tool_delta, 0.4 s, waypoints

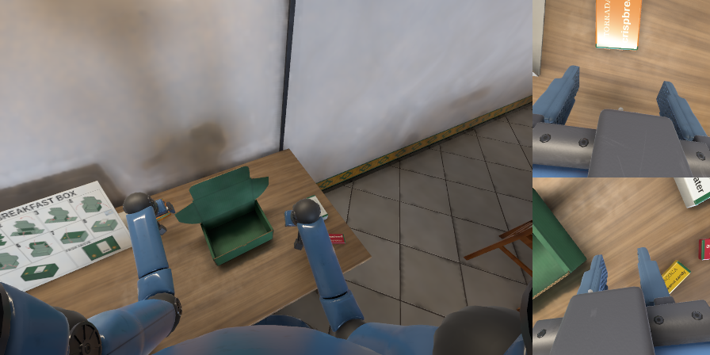R 110 749 372, -2 94 33, 100 0 6, 38. L -430 780 416, -17 93 33, 87 -1 48, 94. Base. Camera 880, 0 79 62, 100 0 0

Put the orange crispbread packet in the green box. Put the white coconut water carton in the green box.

R542572532505488479533 L549489536505486489500
